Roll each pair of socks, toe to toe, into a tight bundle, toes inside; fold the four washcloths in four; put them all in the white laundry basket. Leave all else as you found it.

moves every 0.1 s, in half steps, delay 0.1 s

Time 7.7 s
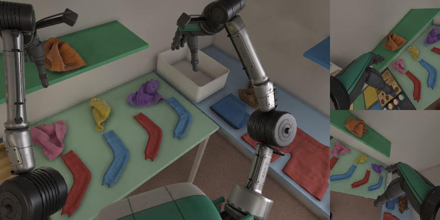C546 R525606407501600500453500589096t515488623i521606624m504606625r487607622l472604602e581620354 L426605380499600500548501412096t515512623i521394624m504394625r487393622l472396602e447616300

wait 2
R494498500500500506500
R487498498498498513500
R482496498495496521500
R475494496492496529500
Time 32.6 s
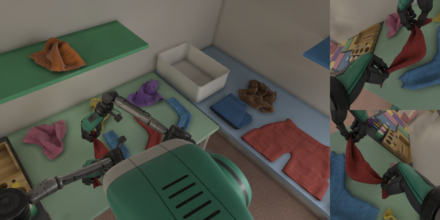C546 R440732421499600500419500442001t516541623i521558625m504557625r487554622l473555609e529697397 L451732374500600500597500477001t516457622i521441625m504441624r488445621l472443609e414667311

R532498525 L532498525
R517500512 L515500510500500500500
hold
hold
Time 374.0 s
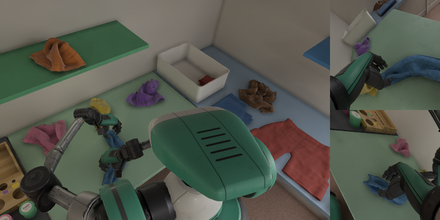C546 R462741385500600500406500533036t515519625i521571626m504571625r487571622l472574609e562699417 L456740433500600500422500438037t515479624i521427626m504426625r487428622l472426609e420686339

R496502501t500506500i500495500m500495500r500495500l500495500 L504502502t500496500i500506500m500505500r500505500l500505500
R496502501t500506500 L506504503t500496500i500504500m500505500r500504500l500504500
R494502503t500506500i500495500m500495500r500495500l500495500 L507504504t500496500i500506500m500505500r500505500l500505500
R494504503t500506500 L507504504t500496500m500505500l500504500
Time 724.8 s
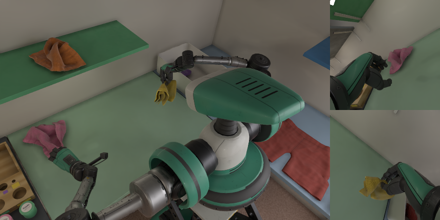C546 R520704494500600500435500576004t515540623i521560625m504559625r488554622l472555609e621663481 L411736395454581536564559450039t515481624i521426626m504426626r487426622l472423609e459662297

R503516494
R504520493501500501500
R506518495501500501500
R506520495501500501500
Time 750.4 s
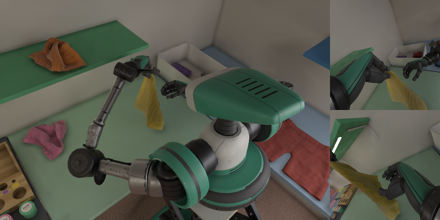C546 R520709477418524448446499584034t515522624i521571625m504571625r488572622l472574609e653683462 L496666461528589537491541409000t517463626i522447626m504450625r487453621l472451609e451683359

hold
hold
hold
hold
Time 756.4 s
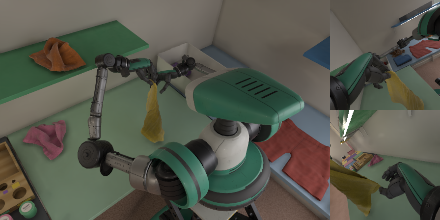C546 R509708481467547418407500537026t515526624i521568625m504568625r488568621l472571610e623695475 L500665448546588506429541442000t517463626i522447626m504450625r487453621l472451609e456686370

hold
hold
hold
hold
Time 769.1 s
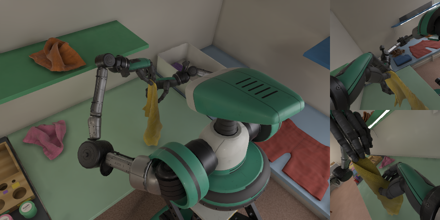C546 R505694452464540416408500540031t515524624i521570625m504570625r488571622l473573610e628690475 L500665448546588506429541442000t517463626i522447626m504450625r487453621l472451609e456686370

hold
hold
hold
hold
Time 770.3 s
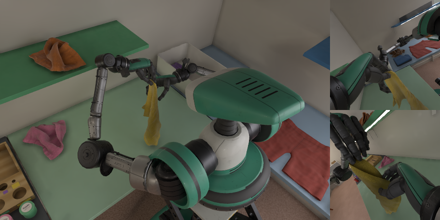C546 R506693456466541415407500537035t515522625i521572625m504572625r487572622l473574610e627691475 L500665448546588506429541442000t517463626i522447626m504450625r487453621l472451609e456686370

R506496541500492500500t500498500i500502500m500502500r500502500l500502500
R503500538501490499500t500498500i500502500m500502500r500502500l500503500
R497508535503486500500t500497500i500503500m500502500r500502500
R492516535503482500500m500502500r500502500l500502500
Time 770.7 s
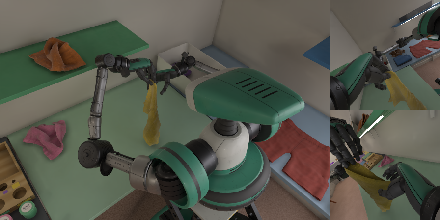C546 R507693465473542413405500530040t515519624i521574625m504575625r487575622l473577610e623692476 L501665448546588506429541442000t517463626i522447626m504450625r487453621l472451609e456686370

R488522534503478500500t500497500i500503500m500503500r500503500l500503500e446506509
R486524532503478500500
R488526531503478500500t500497500i500503500m500503500r500503500l500503500
R488528531503478500500
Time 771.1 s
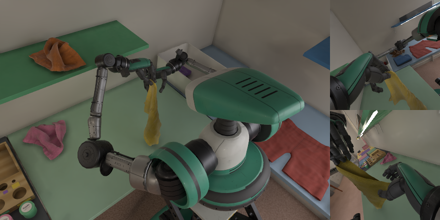C546 R505698472487543411401500514046t515516624i521577625m504578625r487578622l473580610e612694478 L500665448546588506429541442000t517463626i522447626m504450625r487453621l472451609e456686370

R486526532503478500500t500497500i500503500m500503500r500503500l500503500
R485526531503478500500
R485528531503478500500t500497500i500503500m500503500r500503500l500503499
R488526528503478500500
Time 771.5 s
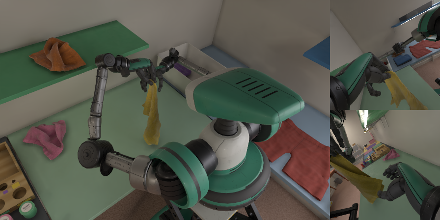C546 R502704478502545411400500497052t515514624i521581625m504581625r487581622l473583610e597693478 L500665448546588506429541442000t517463626i522447626m504450625r487453621l472451609e456686370

R494514517l500501500
R497504506501496499500
hold
hold
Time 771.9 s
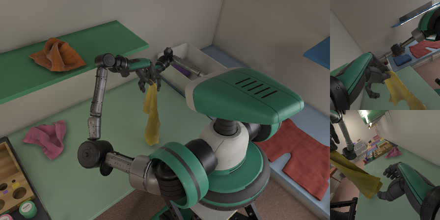C546 R501707481510545411401500489055t515512624i521582625m504582625r487582622l473585609e586691477 L500665448546588506429541442000t517463626i522447626m504450625r487453621l472451609e456686370

hold
Rt500499500i499501500m500499500
Rt500494501i498507501m500490497r500494498l500499500
Rt500486501i496515501m501471480r501477489l502482499
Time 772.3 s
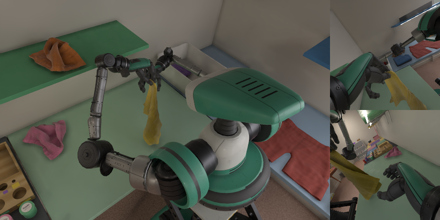C546 R501707481510545411401500489056t514511625i521583626m504582625r487582622l473585609e586691477 L500665448546588506429541442000t517463626i522447626m504450625r487453621l472451609e456686370

Rt500480499i495520498m502465461r502459466l506461485
Rt501482498i496515497m502474459r502466452l506458463
Rr502483461l503475456
Rr501498478l501493467
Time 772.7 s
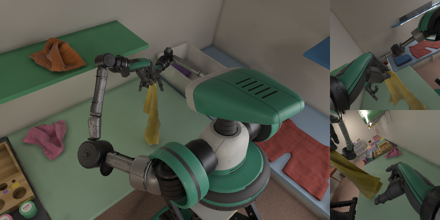C546 R501707481510545411401500489068t515490624i516604624m506544584r489540580l478540584e586691477 L500665448546588506429541442000t517463626i522447626m504450625r487453621l472451609e456686370

Rm500499494l501500488
Rm500500495r500500496l501500495
hold
hold
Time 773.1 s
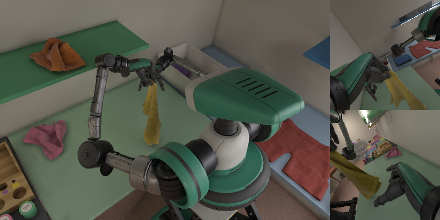C546 R501707481510545411401500489071t515488623i515606624m506543575r490540567l479539561e586691477 L500665448546588506429541442000t517463626i522447626m504450625r487453621l472451609e456686370

Rl500500499
hold
hold
hold
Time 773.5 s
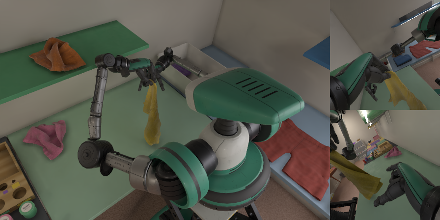C546 R501707481510545411401500489071t516488623i515606624m506543574r490540566l479539560e586691477 L500665448546588506429541442000t517463626i522447626m504450625r487453621l472451609e456686370

hold
hold
hold
hold
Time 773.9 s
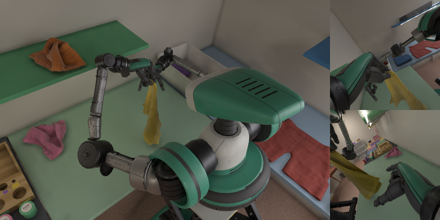C546 R501707481510545411401500489071t516488623i515606624m506543574r490540566l479539560e586691477 L500665448546588506429541442000t517463626i522447626m504450625r487453621l472451609e456686370

hold
hold
hold
hold
hold
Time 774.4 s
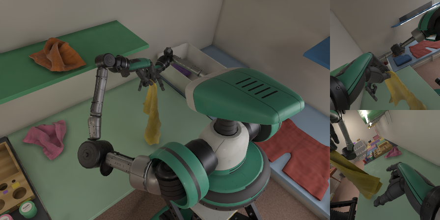C546 R501707481510545411401500489071t516488623i515606624m506543574r490540566l479539560e586691477 L500665448546588506429541442000t517463626i522447626m504450625r487453621l472451609e456686370

hold
hold
hold
hold
hold
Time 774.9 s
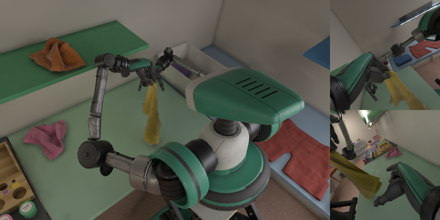C546 R501707481510545411401500489071t516488623i515606624m506543574r490540566l479539560e586691477 L500665448546588506429541442000t517463626i522447626m504450625r487453621l472451609e456686370

hold
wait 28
R497500497t500503501i500498501
R492502494500498500500t500505502i500495502
R489502491500496500500
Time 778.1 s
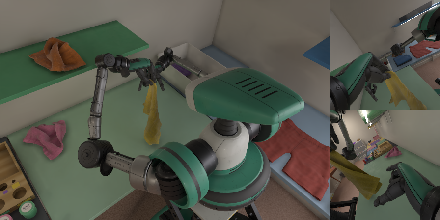C546 R501707481510545411401500489071t516488623i515605624m506543574r490540566l479539560e586691477 L500665448546588506429541442000t517463626i522447626m504450625r487453621l472451609e456686370

R488502492500496500500t500505501i500499501
R488502492500496500500t500504500i500496500
R490502493t500503501i500495501l500500499
R490500493500498500500t499500500i499500500
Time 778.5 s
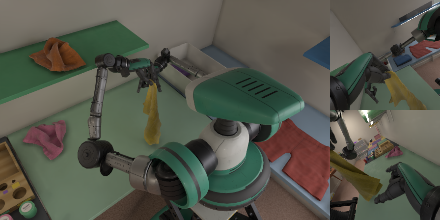C546 R498708480512545412401500487062t516495625i516600626m506543574r490540566l479539560e582690476 L500665448546588506429541442000t517463626i522447626m504450625r487453621l472451609e456686370

R489502491500496500500t499504500i499499499
R488502492t500502499i500498498
R488502492500496500500t500504499i500493499
R489502494t500503499i500498499
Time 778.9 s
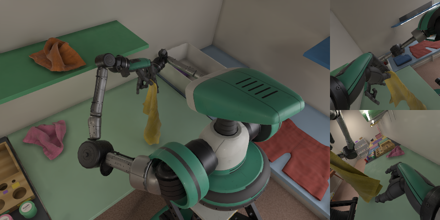C546 R496708478514545412401500484055t515498625i515594626m506543574r490540566l479539559e579690475 L500665448546588506429541442000t517463626i522447626m504450625r487453621l472451609e456686370

R490502493501498501500t500505500i500495500
R489502491501496501500t500506500
R489500491t500506500i500495500
R488502492500498500500t500505500i500495500
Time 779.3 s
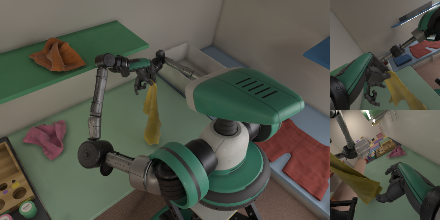C546 R494709477516546413402500482047t515503624i515588625m506543574r490540566l479539559e575689474 L501665448546588506429541442000t517463626i522447626m504450625r487453621l472451609e456686370

R489502494500498500500t500505500i500495500
R490502493500496500500t500505500i500495500
R490502490t500505500i500495500
R493504490500498500500t500504500i500496500
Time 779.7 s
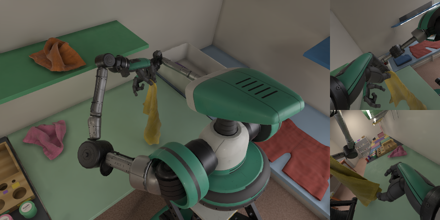C546 R492709475518546413402500480038t515509624i515582625m506543574r490540566l479539559e572688472 L500665448546588506429541442000t517463626i522447626m504450625r487453621l472451609e456686370

R496504487t500504500i500495500
R498504486t500504500
R498504486t500504500i500495500
R498506486t500504500
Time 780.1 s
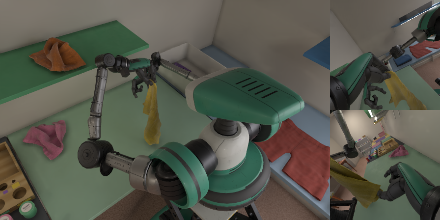C546 R490710472519546413402500479030t515514624i515576625m506543574r490540566l479539559e572689472 L500665448546588506429541442000t517463626i522447626m504450625r487453621l472451609e456686370

R499506487t500504500i500495500
R500504486t500504500
R502504485t500504500i500497500
R505506485t500504500e518508505
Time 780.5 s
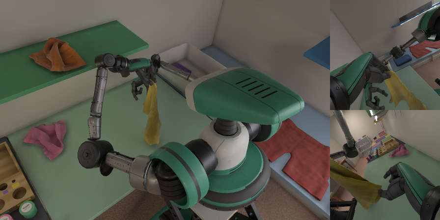C546 R490712470519546413402500479023t515519624i515571625m506543574r490540566l479539559e574691472 L500665448546588506429541442000t517463626i522447626m504450625r487453621l472451609e456686370

R509506486t500504500i500498500e522508506
R512508486t500502500i500496500
R513508485t501508499i501490498m500500498r500501498l500501498
R513506485t499500500i500499500m500501500r500501500l500501500
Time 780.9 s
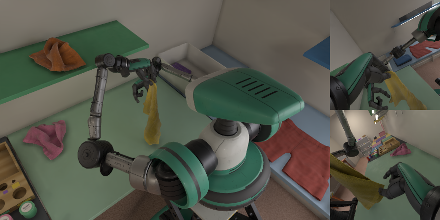C546 R492713466519546413402500479018t515523624i515569626m506543574r490540566l479539559e578694473 L500665448546588506429541442000t517463626i522447626m504450625r487453621l472451609e456686370

R513506485t499501500r500500501l500500501
R509504489
Rm500500501
hold
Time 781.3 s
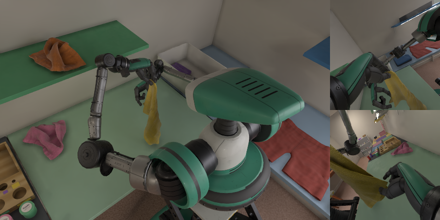C546 R494715463519546413402500479015t515525624i516568625m506544574r490540566l478539560e582696473 L500665448546588506429541442000t517463626i522447626m504450625r487453621l472451609e456686370

hold
Rt501501500i500498500
Rt501507499i500493498m500500499r500500499l501500499
Rt500504500i499497500m499500500r500500499l501500500
Rt500504499i500496499m500500499l500500499
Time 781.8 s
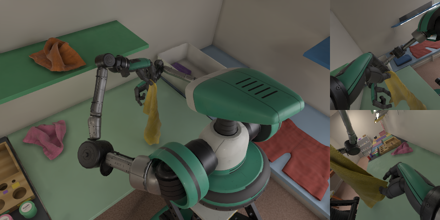C546 R494715464519546413402500479010t515529624i516564625m506544574r490540566l479539559e582696473 L500665448546588506429541442000t517463626i522447626m504450625r487453621l472451609e456686370

Rt500499501i500501501m500500501r500500501l500500501
Rt500503499i500497499m501500500r500501500l500501500
Rt501507498i501493498m500500497r500500498l500501498
Rt500499500i500501500m499500500r499500500l501500500
Rt500503500i500497500m499500500r500499500l500499500
Rt500508498i501493498m500500498r500501498l500500498
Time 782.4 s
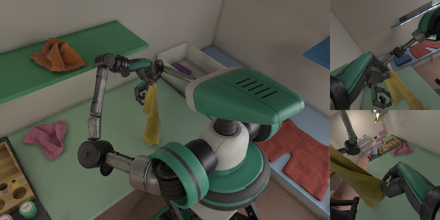C546 R494715464519546413402500479002t516534623i516559624m506544572r490540565l479540558e582696473 L500665448546588506429541442000t517463626i522447626m504450625r487453621l472451609e456686370

Rt500499501i500501501m500500501r500500501l500500501
Rt500500501i500500501m500500501r500500501l500500501
Rt500505499i500496499m500500499r500500499l501500499
Rt501515495i502485494m500500497r500500497
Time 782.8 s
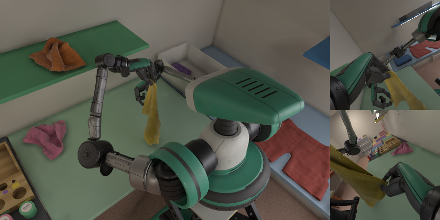C546 R494715464519546413402500479002t515534624i516560625m506543573r490540566l478539559e582696473 L500665448546588506429541442000t517463626i522447626m504450625r487453621l472451609e456686370

Rt501511496i502489496m500500497
Rt499497501i499504501m500500503r500500502l500500502
R500500497t500503500i500498500m500500502r500500502l500500501
Rt500509497i501492497m500500498r500501498l500501499
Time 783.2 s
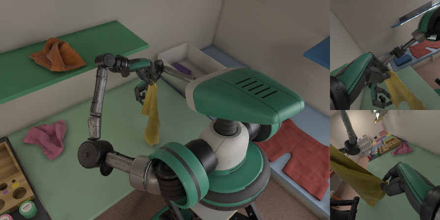C546 R494715464519546413402500479000t516538623i517555624m506543571r490540563l479539557e582696473 L500665448546588506429541442000t517463626i522447626m504450625r487453621l472451609e456686370

Rt501513495i502488495m500500497r500500497
R500498500i502488496m500500497r500500497l501500498
Rt501513496i502488496m500500497r500500497l501501498
Rm500500497l500500498
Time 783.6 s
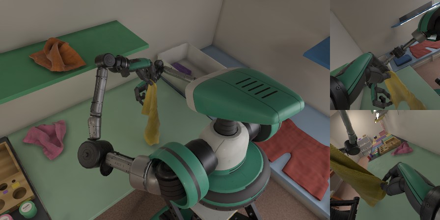C546 R494715463519546413402500479000t516539623i516555624m506544570r490540562l479540556e582696473 L500665448546588506429541442000t517463626i522447626m504450625r487453621l472451609e456686370

Rt501514495i502488495m500500497r500500497l500500498
Rt501514495i502487495m500500497r500501497l500500498
Rm500500497l500501498
Rm500500497r500501498l500501498
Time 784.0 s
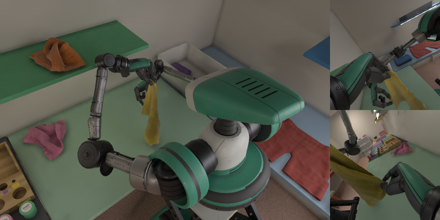C546 R494715463519546413402500479000t516539623i516555624m506544566r490541559l479540554e582696473 L500665448546588506429541442000t517463626i522447626m504450625r487453621l472451609e456686370

Rt501515495m500501498r500501498l500501498
Rm500501498
Rr499501499
Ri502486494
Rt501515494
Rr500501500
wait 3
R513492505507506499500 L499496496499490501500
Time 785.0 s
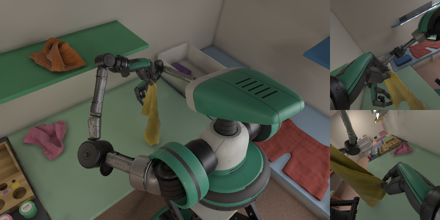C546 R494715463519546413402500479000t516539624i516555625m506545563r490543556l478542551e582696473 L500665448546588506429541442000t517463626i522447626m504450625r487453621l472451609e456686370

R524486511516512499500 L496494493497480503500
R528482512518516499500 L496492490497478503500
R527480511518516499500 L496492490499478501500e483492467
R527482511520516501500 L493492490499476501500e484492465
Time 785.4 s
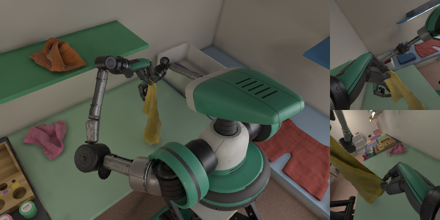C546 R498712466511555417401502488000t516540624i516555625m506545563r490543556l478542551e591696476 L500664447544589511437539433000t517463626i522447626m504450625r487453621l472451609e454686366

R525484512520514501500 L493492490497476503500
R528482512518514499500 L495492491497476503500
R528482512518516499500 L495496491499476501500
R528480512520516501500 L493500490499478501500
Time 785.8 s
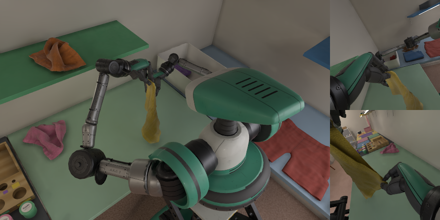C546 R503709469502566425400503499000t515540624i516555625m506545563r490543556l478542551e603693478 L498663445540590517450537422000t517463626i522447626m504450625r487453621l472451609e451684359

R529478511520516501500 L492502491497478503500
R529476511518514499500e552470503 L490504493497476503500
R529476511518514499500 L490506493497476503500
R529476511518516499500 L492506491499476501500
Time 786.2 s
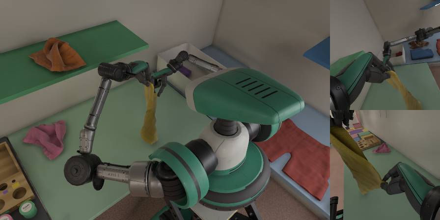C546 R509705472494576436401502511000t515540624i516555625m506545563r490543556l478542551e614688479 L496664444535591522464535414000t517463626i522447626m504450625r487453621l472451609e450683353

R531476510518516499500 L492506491499478501500
R531476510518514499500 L490508493497478503500
R528476509520514501500 L492510494497476503500
R527476508520516501500 L493510496499476501500
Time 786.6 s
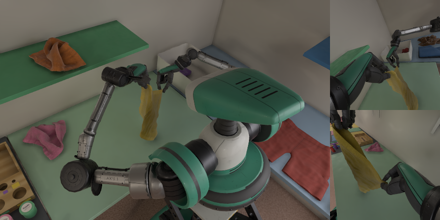C546 R515700475487585448403499523000t515540624i516555625m506545563r490543556l478542551e624682479 L494665442530592526478533408000t517463626i522447626m504450625r487453621l472451609e448682348

R527476505520516498500 L494512497499476501500
R525476504520516498500 L496516498497476503500
R525476504518514499500 L496518498497476503500
R525476504518514499500 L497518500496478501500
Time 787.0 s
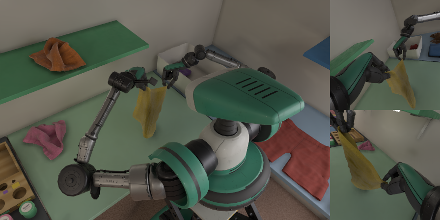C546 R521695477482591463406495534000t515540623i516555625m506545563r490543556l478542551e632677477 L492669442524592530495532405000t516463626i522447626m504450625r487453621l472451609e448681344

R523476504518516499500 L496518501497478503500
R523476504520516501500 L496518501497476503500
R521476502521516499500 L497518500499476501500
R521478499520514498500i503485494 L501518501499476501500
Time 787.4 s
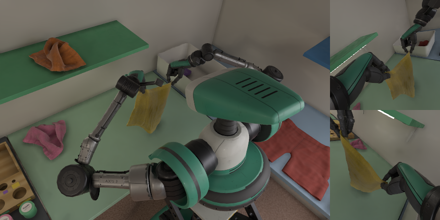C546 R526690478478595479411489543000t515540623i516555625m506545563r490543556l478542551e638673474 L491673442518593531511530405000t516463626i522447626m504450625r487453621l472451609e448681342

R518480499518514499500 L503518503497476503500
R516482499518516499500 L503516506497476503500
R516484499518516499500 L505516506497478503500
R514484498520516501500 L504518504497478503500
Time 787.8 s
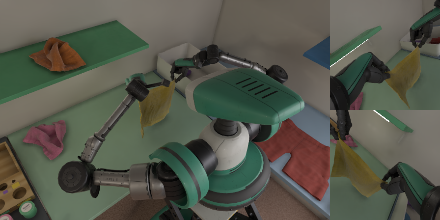C546 R529686479477597495416483552000t516540623i517555625m506545563r490543556l478542551e642671473 L491677443511594532527529408000t516463626i522447626m504450625r487453621l472451609e448681345

R516484496521516499500 L504518504497476503500
R516484496520514498500 L505518506497476503500
R514484498518514499500 L505516506499478501500
L501510504499486501500
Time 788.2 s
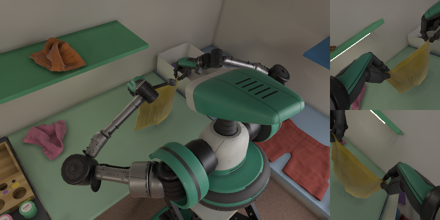C546 R533682479478597512422475558000t516540623i517555625m506545563r490543556l478542551e643669472 L492681444504595532542527414000t516463626i522447626m504450625r487453621l472451609e448681351

hold
R500500500501500499500
hold
R499498499500500500500 L501498499
